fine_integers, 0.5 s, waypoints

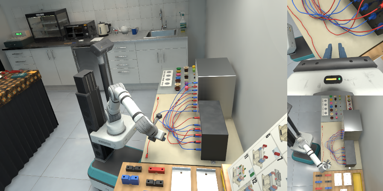R 589 -236 102, 11 57 -81, 98 -20 0, 21. Base. Camera 998 -1059 909, -45 75 -49, 88 46 -11
58941,-23617,10188,-20669,-16924,-6609,2065,0,0,0

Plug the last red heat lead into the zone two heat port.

52738,-33300,4186,-15528,-20839,-4989,2064,4,0,0
